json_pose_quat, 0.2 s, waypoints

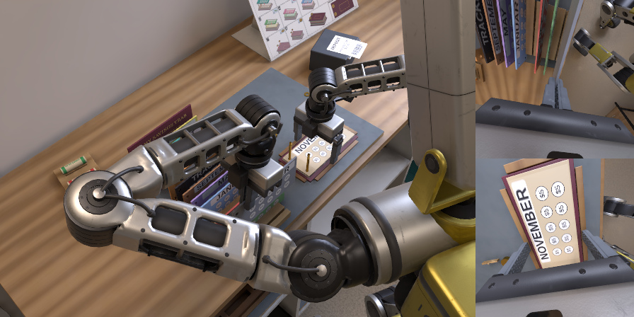R 465 -23 41, 1 -1 -100, -90 -43 -1, 103. L 275 231 195, -6 13 -99, -90 -43 0, 3. Base. Camera -220 398 956, 61 -19 -77, -35 -94 -5
{"right": {"position": [0.465, -0.023, 0.041], "rotation": [0.001, 0.845, -0.534, 0.006], "gripper": 0.103}, "left": {"position": [0.275, 0.231, 0.195], "rotation": [0.040, -0.842, 0.534, 0.061], "gripper": 0.003}, "base": [0.000, 0.000, 0.000]}

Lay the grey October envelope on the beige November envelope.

{"right": {"position": [0.463, -0.023, 0.063], "rotation": [-0.006, 0.849, -0.529, 0.011]}, "left": {"position": [0.275, 0.231, 0.197], "gripper": 0.000}}
